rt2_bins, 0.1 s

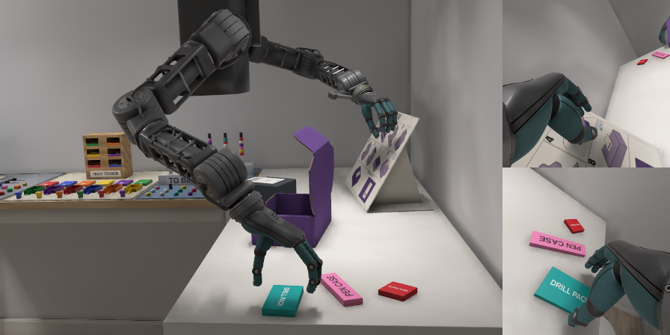R 172 -742 49, 0 0 -100, 98 -21 0, 84, tips 15 -3 124, 21 96 126, 4 96 126, -13 97 122. L 462 -37 227, 17 -38 -91, -38 83 -42, 29, tips 15 -25 125, 21 -69 125, 4 -68 125, -13 -69 121. Base. Camera 176 -1709 422, -6 98 -17, 100 5 -5

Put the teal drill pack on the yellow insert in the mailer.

0 128 129 125 128 128 128 31 128 128 128 128 128 128 128 128 128 128 128 128 128 128 128 128 128 128 179 128 128 128 128 128 128 128 128 128 128 128 128 128 128 128
